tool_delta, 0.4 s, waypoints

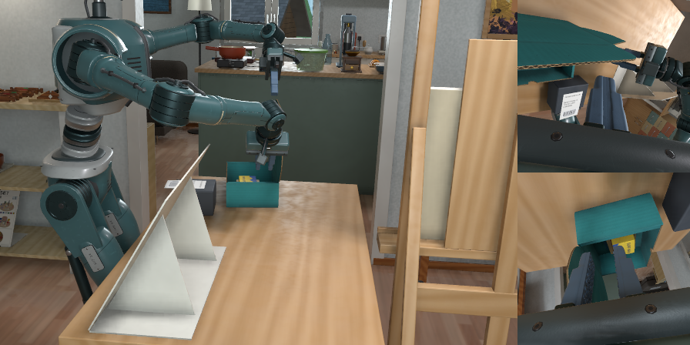R 25 434 1575, -5 79 61, -100 -2 -6, 24. L 54 258 1788, 3 77 -64, 4 -64 -76, 0. Base. Camera 590, 1 28 96, 100 -2 0

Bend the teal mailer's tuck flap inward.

R484449485500496500500 L512500500500500500501 B500500500
